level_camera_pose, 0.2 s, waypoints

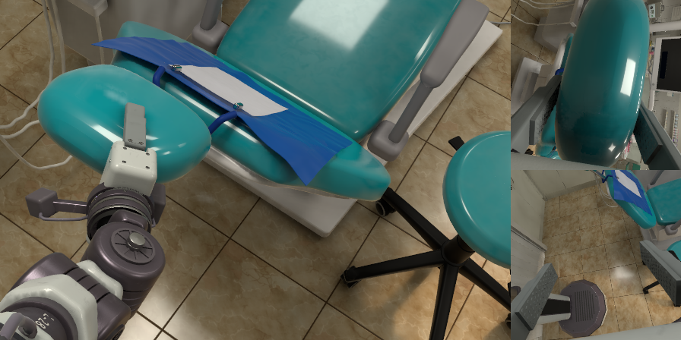R 574 427 26, -67 64 38, 52 4 86, 104. L -105 662 364, -10 47 88, 32 -82 48, 76. Camera 1772, 7 89 45, 100 -8 0
R643607257433564538552504586104 L474666341490547588532418548076

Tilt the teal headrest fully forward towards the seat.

R643607256433564538552504585104 L475664343486555582538427556066
